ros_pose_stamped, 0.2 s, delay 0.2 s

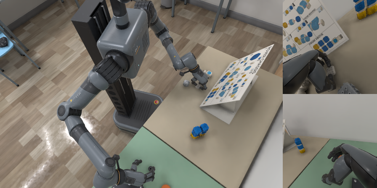R 299 -521 110, 17 64 -75, 97 -26 0, 53, tips 17 12 124, 27 82 125, 6 82 125, -13 40 66. L 469 66 3, 2 -1 -100, -96 28 -2, 11, tips 18 -26 107, 25 -63 108, 6 -44 68, -13 -41 60. Base. Camera 404 -598 1003, -25 44 -86, 94 32 -11
right_pose: {position: {x: 0.2993, y: -0.5207, z: 0.1104}, orientation: {x: -0.742, y: -0.569, z: -0.281, w: 0.216}}
right_gripper: {position: 0.0532}
right_thumb: {thumb_x: 0.0165, thumb_y: 0.0119, thumb_z: 0.1237}
right_index: {index_x: 0.0267, index_y: 0.0816, index_z: 0.1250}
right_middle: {middle_x: 0.0056, middle_y: 0.0817, middle_z: 0.1247}
right_ring: {ring_x: -0.0131, ring_y: 0.0402, ring_z: 0.0663}
left_pose: {position: {x: 0.4695, y: 0.0660, z: 0.0027}, orientation: {x: -0.598, y: 0.801, z: -0.010, w: 0.004}}
left_gripper: {position: 0.0110}
left_thumb: {thumb_x: 0.0180, thumb_y: -0.0260, thumb_z: 0.1069}
left_index: {index_x: 0.0254, index_y: -0.0629, index_z: 0.1082}
left_middle: {middle_x: 0.0056, middle_y: -0.0441, middle_z: 0.0678}
left_ring: {ring_x: -0.0134, ring_y: -0.0415, ring_z: 0.0603}
base: {forward: 0.0000, left: 0.0000, turn_left: 0.000}

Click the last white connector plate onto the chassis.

right_pose: {position: {x: 0.2993, y: -0.5206, z: 0.1106}, orientation: {x: -0.742, y: -0.569, z: -0.281, w: 0.216}}
right_gripper: {position: 0.0535}
right_thumb: {thumb_x: 0.0165, thumb_y: 0.0120, thumb_z: 0.1237}
right_index: {index_x: 0.0268, index_y: 0.0821, index_z: 0.1250}
right_middle: {middle_x: 0.0056, middle_y: 0.0823, middle_z: 0.1247}
right_ring: {ring_x: -0.0133, ring_y: 0.0402, ring_z: 0.0664}
left_pose: {position: {x: 0.4800, y: 0.0262, z: 0.0554}, orientation: {x: -0.596, y: 0.803, z: -0.010, w: 0.004}}
left_gripper: {position: 0.0000}
left_thumb: {thumb_x: 0.0175, thumb_y: -0.0290, thumb_z: 0.1064}
left_index: {index_x: 0.0254, index_y: -0.0590, index_z: 0.1081}
left_middle: {middle_x: 0.0056, middle_y: -0.0441, middle_z: 0.0688}
left_ring: {ring_x: -0.0133, ring_y: -0.0415, ring_z: 0.0613}
base: {forward: 0.0000, left: -0.0001, turn_left: 0.000}
